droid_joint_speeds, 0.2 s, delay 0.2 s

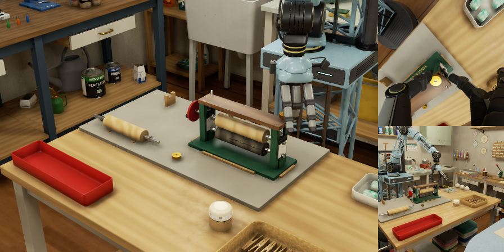R joints -18 21 7 109 -4 50 -15, 611 244 205, 0 0 -100, 74 67 0, 39, tips 0 -34 177, 30 124 157, 0 29 178, -30 123 159. Torso joints 491. Base. Camera 1923 915 936, -69 -55 -47, -61 79 -2

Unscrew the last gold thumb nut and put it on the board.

[0.02, -0.02, 0.00, 0.06, 0.00, -0.04, -0.02, 0.75, 0.000, 0.010, -0.006, 0.000, 0.000, 0.000, 0.000, 0.000, 0.000, 0.000, 0.000, 0.000, 0.000, 0.000, 0.000, 0.00]
